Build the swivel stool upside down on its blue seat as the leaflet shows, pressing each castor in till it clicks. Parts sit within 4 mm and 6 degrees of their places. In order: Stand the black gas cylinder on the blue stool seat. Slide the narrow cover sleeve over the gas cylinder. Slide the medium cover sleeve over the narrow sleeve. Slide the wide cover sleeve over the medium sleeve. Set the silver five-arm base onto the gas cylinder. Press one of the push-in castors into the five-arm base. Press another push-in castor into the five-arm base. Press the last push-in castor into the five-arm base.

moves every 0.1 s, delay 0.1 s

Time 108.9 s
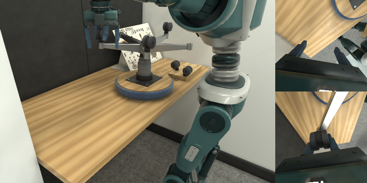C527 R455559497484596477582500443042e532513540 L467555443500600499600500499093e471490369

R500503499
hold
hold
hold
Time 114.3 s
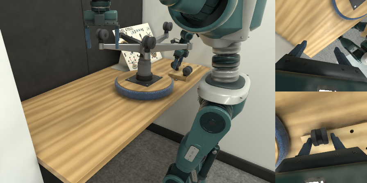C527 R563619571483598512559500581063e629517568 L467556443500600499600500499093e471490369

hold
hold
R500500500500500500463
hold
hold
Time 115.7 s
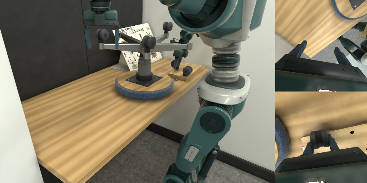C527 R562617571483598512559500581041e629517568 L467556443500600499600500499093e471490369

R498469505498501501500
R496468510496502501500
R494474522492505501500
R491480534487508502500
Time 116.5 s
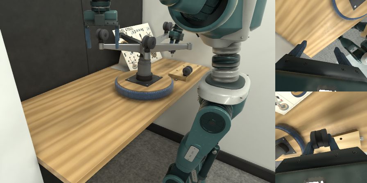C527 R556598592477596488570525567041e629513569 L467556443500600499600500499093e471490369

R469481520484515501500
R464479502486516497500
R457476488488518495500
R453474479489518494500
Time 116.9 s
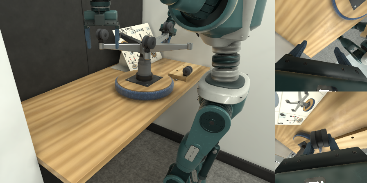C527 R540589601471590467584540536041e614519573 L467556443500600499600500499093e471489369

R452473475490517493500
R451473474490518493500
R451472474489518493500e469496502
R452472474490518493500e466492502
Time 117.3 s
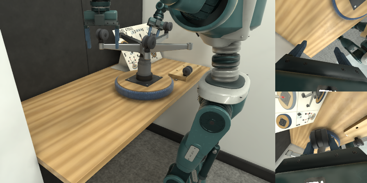C527 R519577589471587461594534506041e602519575 L467556443500600499600500499093e471489369

R454470475495518492500e469491500
R458468475500517491500e470489499
R463466474506516489500e469481498
R468464474512516487500e466475496
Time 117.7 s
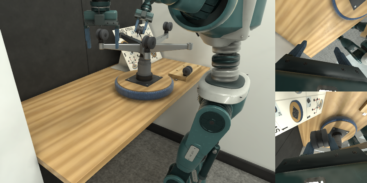C527 R499563578473589464596521479041e587515575 L467556443500600499600500499093e470489369

R471461475516516485500
R473463476518515484500
R475474481519515484500
R477486486519515485500
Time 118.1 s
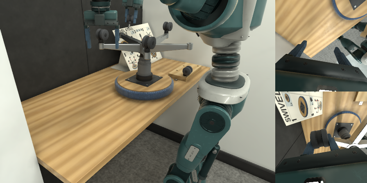C527 R487548566490599492592506461041e569503571 L467556443500600499600500499093e471489369

R481498492517513486500
R485507497514511488500
R489510500510508492500
R494508501506505495500
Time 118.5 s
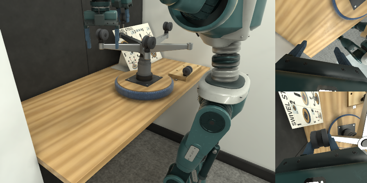C527 R479548563511598516583500444041e549498558 L467556443500600499600500499093e471489369

R498504501
R499501500
hold
hold
R499502498
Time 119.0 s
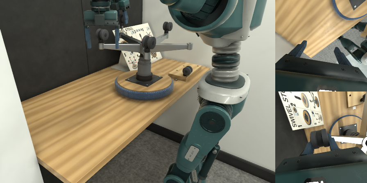C527 R478550564514597519581499442041e545498555 L467556443500600499600500499093e471489369

R497504497
R496505497
R497506498
R499507498
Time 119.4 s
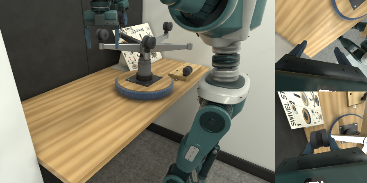C527 R476551563514597519581499442041e544499554 L467556443500600499600500499093e471489369

R500506499
R500506500
R500506500
R500507500
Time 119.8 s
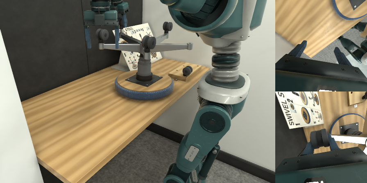C527 R476554562514597519581499442041e543501554 L467556443500600499600500499093e471489369

R500508500
R500506500
hold
hold
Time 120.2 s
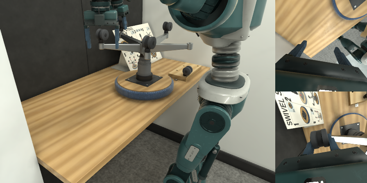C527 R476557562514597519581499442041e543502554 L467556443500600499600500499093e471489369

hold
R500504500
R499508500
R498510502498500498500
R497511504497500498500
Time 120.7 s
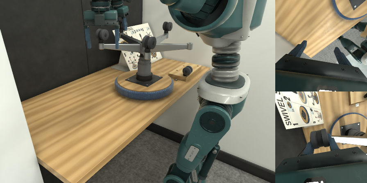C527 R476559562515597519581499442041e543503554 L467556443500600499600500499093e471489369

R497512504497500498500e493504493
R498512503498500498500
R498513502498500499500
R498515503498500499500
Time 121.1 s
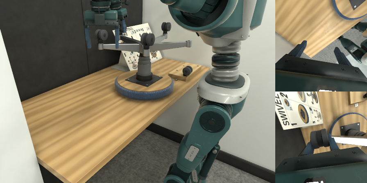C527 R475563564518597515581494442041e540505550 L467555443500600499600500499093e470489369

R499516503
R499516503
hold
hold
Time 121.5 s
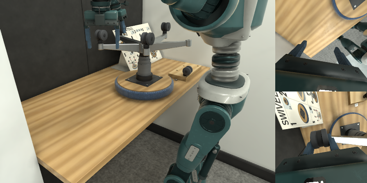C527 R474563564519597514581493442041e538506549 L468555443500600499600500499093e470489369

R501510502
R502505500500500501500
R504498498502500502500
R505492496503500503500
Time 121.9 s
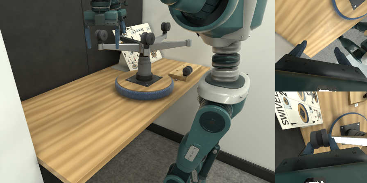C527 R474563564519597515581493442041e539506550 L467556443500600499600500499093e470489369

R505489495503500503500
R503489496502500503500
R501491498501500501500
R500492500
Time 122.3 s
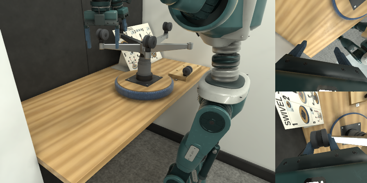C527 R476560562514597520581500442041e543503554 L467556443500600499600500499093e471489369

hold
hold
hold
R500500501
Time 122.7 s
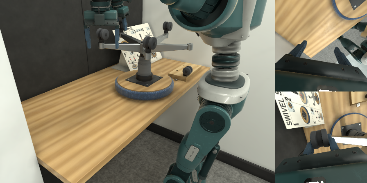C527 R476559562514597521581501442041e544503554 L467556443500600499600500499093e471489369

R500503501498500499521
hold
hold
hold
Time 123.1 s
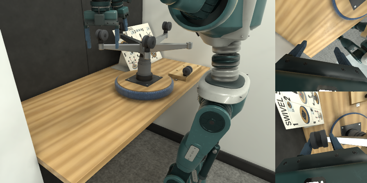C527 R476559562514597520581500442059e543503554 L467556443500600499600500499093e470489369

hold
hold
hold
hold
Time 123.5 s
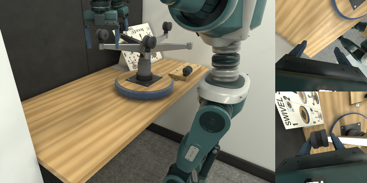C527 R476559562514597520581500442062e543503554 L467556443500600499600500499093e470489369

R499496499
R498491498
R497482496
R496474494e497485494
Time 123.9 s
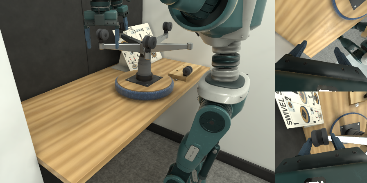C527 R476556562514597520581500442062e543502554 L467556443500600499600500499093e470489369

R495468495500500501500e496482493
R494466499501500502500e499484494
R494471510503500505500e503486499
R493478524504500509500e509489506
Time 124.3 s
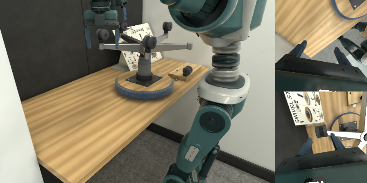C527 R473542561512597521582503442062e541496551 L467556443500600499600500499093e471489369

R493488541506500514500e519495516
R493494552508500518500
R494498551508500517500
R494499543507500515500
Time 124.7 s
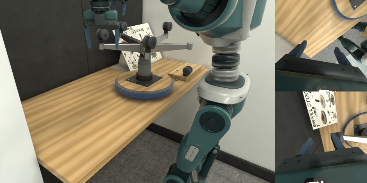C527 R470537579490595530578526443062e549493557 L467556443500600499600500499093e470489369

R495500530506500511500
R498500518504500506500
R499499509501500503500
hold
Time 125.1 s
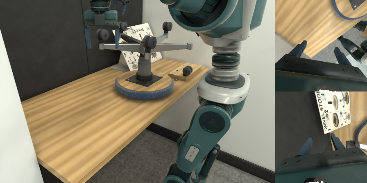C527 R468537591477590537573541445062e555495562 L467556443500600499600500499093e471489369

hold
hold
B496500496
B485500486
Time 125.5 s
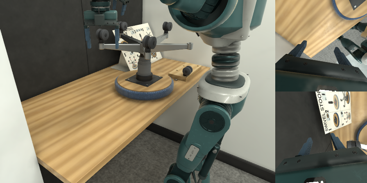C527 R468537591477590536573541445062e555495562 L467556443500600499600500499093e471489369

B469500473
R504498499 B456500462
B449500456
B448500454
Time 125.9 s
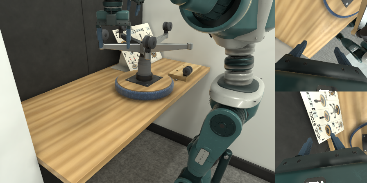C527 R496537593480590538568541439062e575495558 L481556446500600499599500490093e476489372

B452500458
B462500467
B477500480
hold
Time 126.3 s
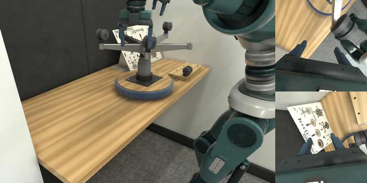C527 R531537592484590541560541431062e608495546 L499555447499600499598500478093e486489374

hold
hold
hold
hold
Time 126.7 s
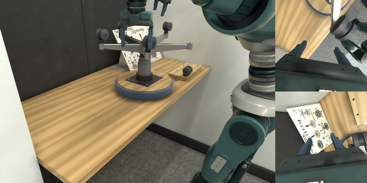C527 R531537592485590540560541431062e610495545 L498556447500600499598500478093e486489374

hold
hold
R504504499500497500503
R509508496501493499500
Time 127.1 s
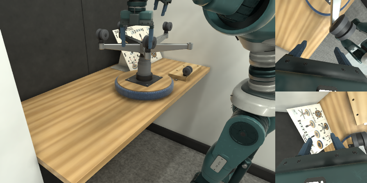C527 R531537592485590540560541431063e610495545 L499556447500600499598500478093e486489375

R517515493501486498500
R525522489501480498500
R532527486502474498500
R536530484502471497500
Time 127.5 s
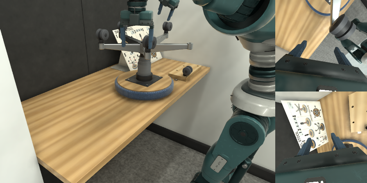C527 R541545588477590538576541449065e623498549 L499556447500600499598500478093e486489374

R537532482502470497500e552514502
R536533481502469497500e552510497
R535534480503470496500
R533535478504471495500
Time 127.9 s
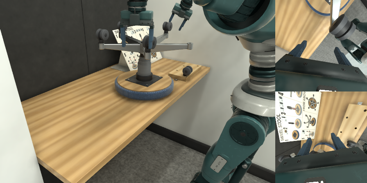C527 R557559580465589529592539492065e647504550 L499556447500600499598500478093e486489374

R528538474507472495500
R522541469510474495500
R517543465512475494500
R514544464513476494500
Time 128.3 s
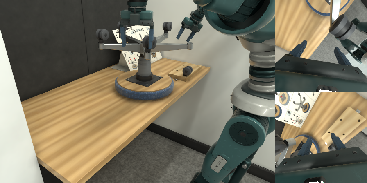C527 R569576568461588525589530535065e662510547 L499556447500600499598500478093e486489374

R513544463514476495500
R513543463514476495500
R512539466513479495500e497511500
R509533471511482496500
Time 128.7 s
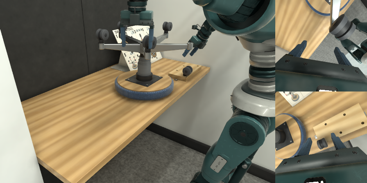C527 R575596551458586529571511569065e665516546 L499556447500600499598500478093e486489374

R506523480507488497500
R504513488504493498500
R503506495502496499500
hold
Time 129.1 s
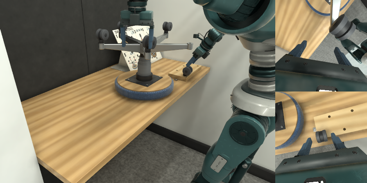C527 R577605543456585531559501581065e663520546 L499556447500600499598500478093e486489375

hold
hold
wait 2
R499500501
hold
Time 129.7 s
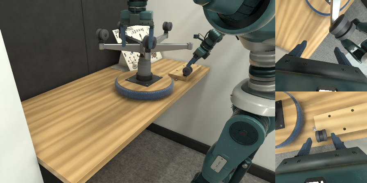C527 R578605543456585530558501581065e663520546 L499556447500600499598500478093e486489374

hold
hold
R498503501
R495508503
R492515505
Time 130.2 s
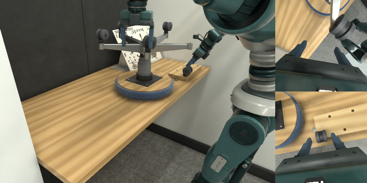C527 R577606544456585530558501581065e663520546 L499556447500600499598500478093e486489374

R489520507
R488523508
R489522508
R492516507
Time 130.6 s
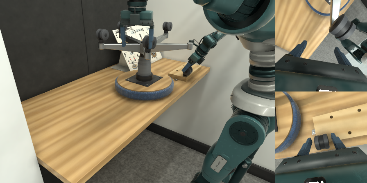C527 R572615547456585530558501581065e656525547 L499556447500600499598500478093e486489374

R494510504e490503502
hold
R499501501
hold
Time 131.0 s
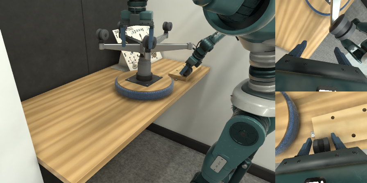C527 R570619549456585530558501581065e652527548 L499556447500600499598500478093e486490374

R500500500500500500460
hold
hold
hold
hold
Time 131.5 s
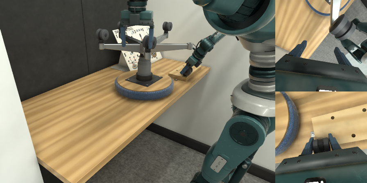C527 R570619549456585530558501581044e651527548 L499556447500600499598500478093e486489374

hold
hold
hold
R500496500
R500491500
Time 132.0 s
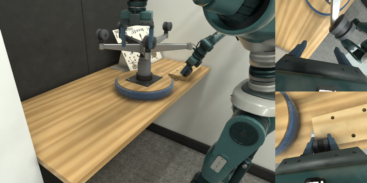C527 R570619549456585530558501581041e651527548 L499556447500600499598500478093e486489374

R501483500
R501476499
R501469498500498500500
R500464495500496500500
